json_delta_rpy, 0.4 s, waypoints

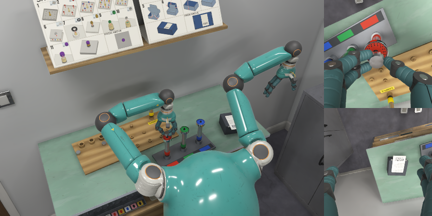R 341 -491 405, 0 0 -100, 0 100 0, 126, tips 0 -75 146, 12 74 147, -12 74 147. L 400 69 211, 0 0 -100, 24 97 0, 17, tips 0 17 145, 12 -17 146, -12 -17 147. Base. Camera -671 374 1376, 72 -19 -67, -26 -96 -1

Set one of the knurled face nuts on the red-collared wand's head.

{"right": {"position": {"x": 0.0, "y": 0.2, "z": 0.3}}, "left": {"position": {"x": 0.3, "y": -0.8, "z": -1.4}, "rotation": {"roll": -0.6, "pitch": -0.2, "yaw": 0.4}, "grip": 0.01, "thumb": {"thumb_x": 0.0, "thumb_y": -10.1, "thumb_z": -4.0}, "index": {"index_x": 0.0, "index_y": 7.0, "index_z": -2.8}, "middle": {"middle_x": 0.0, "middle_y": 9.0, "middle_z": -3.0}}}
